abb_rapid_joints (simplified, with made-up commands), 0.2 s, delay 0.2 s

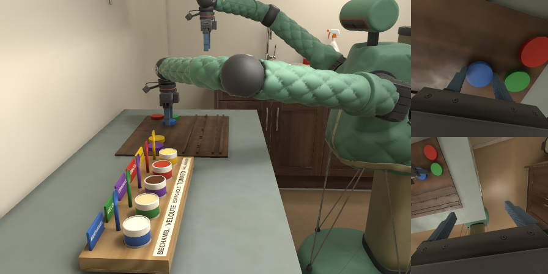R joints 133 46 -109 103 -60 97 -126, 703 -233 294, 0 0 -100, 0 -100 0, 110. L joints 104 28 -102 90 102 -85 60, 844 47 28, 0 1 -100, 0 -100 -1, 55. Torso joints 477. Base. Camera 595 1368 429, 7 -94 -34, -100 -7 -1
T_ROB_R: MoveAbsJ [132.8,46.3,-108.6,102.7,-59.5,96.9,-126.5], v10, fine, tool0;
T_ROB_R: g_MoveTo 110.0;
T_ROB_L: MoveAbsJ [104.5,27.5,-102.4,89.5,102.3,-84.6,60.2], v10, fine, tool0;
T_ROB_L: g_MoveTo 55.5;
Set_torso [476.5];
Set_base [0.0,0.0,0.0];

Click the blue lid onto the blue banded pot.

T_ROB_R: MoveAbsJ [132.8,46.3,-108.6,102.8,-59.6,96.8,-126.4], v10, fine, tool0;
T_ROB_L: MoveAbsJ [108.7,30.2,-101.4,92.0,105.4,-87.7,60.1], v300, fine, tool0;
T_ROB_L: g_MoveTo 45.6;
Set_base [0.1,0.0,0.0];
